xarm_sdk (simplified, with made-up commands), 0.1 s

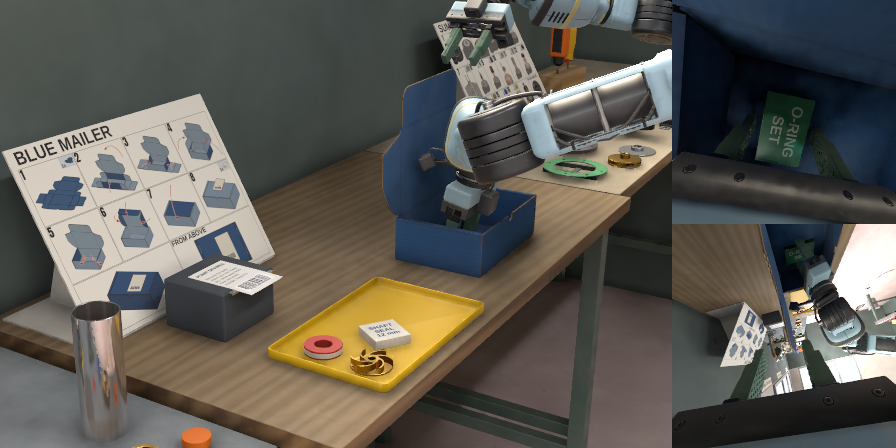R 605 -73 1084, -2 83 -56, -100 0 3, 44. L 514 99 798, 20 0 -98, 0 -100 1, 68. Base. Camera -187 1602 1436, 50 -79 -34, -85 -53 0
right.set_servo_cartesian([605.1, -73.4, 1083.6, 176.8, 56.2, -92.7])
right.set_gripper_position(340)
left.set_servo_cartesian([514.1, 99.4, 797.6, 179.7, -11.5, 0.3])
left.set_gripper_position(522)
base.move(0.0, 0.0, 0.0)

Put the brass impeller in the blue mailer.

right.set_servo_cartesian([605.3, -73.6, 1083.3, 176.7, 56.2, -92.7])
left.set_servo_cartesian([512.7, 99.7, 823.6, 179.7, -11.5, 0.3])
